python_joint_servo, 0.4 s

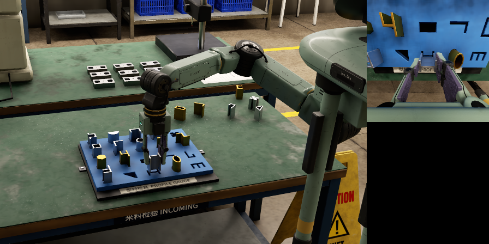R joints -21 108 -92 94 -72 87 114, 415 500 67, 0 0 -100, 1 -100 0, 35. Torso joints 621. Base. Camera -870 901 851, 84 -32 -44, -34 -94 4
arm.servo_j([-0.374, 1.890, -1.603, 1.636, -1.257, 1.522, 1.990])
arm.gripper.move(0.035)
torso.move(0.621)
base.move(0.000, 0.000, 0.000)

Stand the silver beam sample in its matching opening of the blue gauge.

arm.servo_j([-0.373, 1.885, -1.607, 1.638, -1.261, 1.515, 1.989])
arm.gripper.move(0.025)
